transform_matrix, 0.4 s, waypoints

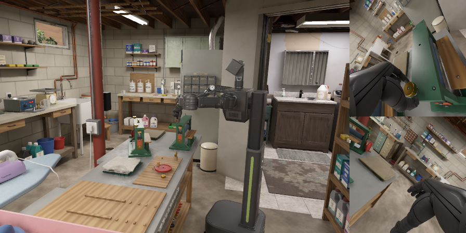R 544 -437 301, 14 13 -98, 93 32 17, 80, tips 13 -7 104, 17 86 105, 3 85 105, -11 86 102, -23 85 87. L 478 165 245, 5 5 -100, -70 72 0, 21, tips 13 -16 104, 13 -62 106, 5 -38 53, -8 -35 47, -18 -35 43. Base. Camera -395 1860 667, 46 -86 -20, -88 -47 2
right matrix: -0.338 0.931 0.137 0.544 0.938 0.321 0.131 -0.437 0.078 0.173 -0.982 0.301; gripper: 0.080; thumb: 0.013 -0.007 0.104; index: 0.017 0.086 0.105; middle: 0.003 0.085 0.105; ring: -0.011 0.086 0.102; little: -0.023 0.085 0.087
left matrix: -0.714 -0.699 0.047 0.478 -0.697 0.715 0.048 0.165 -0.067 0.002 -0.998 0.245; gripper: 0.021; thumb: 0.013 -0.016 0.104; index: 0.013 -0.062 0.106; middle: 0.005 -0.038 0.053; ring: -0.008 -0.035 0.047; little: -0.018 -0.035 0.043
base: 0.000 0.000 0.000

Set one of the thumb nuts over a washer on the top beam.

right matrix: -0.338 0.931 0.137 0.543 0.938 0.322 0.129 -0.437 0.076 0.172 -0.982 0.301; gripper: 0.081; thumb: 0.013 -0.008 0.104; middle: 0.003 0.086 0.105; ring: -0.011 0.087 0.102
left matrix: -0.715 -0.699 0.019 0.474 -0.699 0.715 0.021 0.170 -0.029 0.001 -1.000 0.245; gripper: 0.043; thumb: 0.013 -0.002 0.104; index: 0.013 -0.077 0.105; middle: 0.005 -0.037 0.061; ring: -0.008 -0.033 0.053; little: -0.018 -0.033 0.047
